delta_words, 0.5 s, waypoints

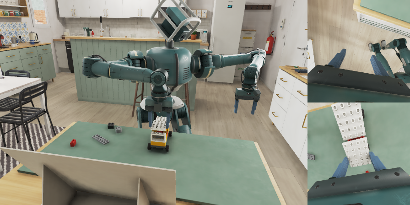R 27 412 793, 1 100 0, 98 -1 -18, 63. L 486 438 1005, 1 100 1, -99 0 17, 75. Base. Camera 546, 0 36 93, 100 -1 0

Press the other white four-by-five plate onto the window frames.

R right 1 down 7 away 1 tipaway 0 close 11 L right 0 B500500500
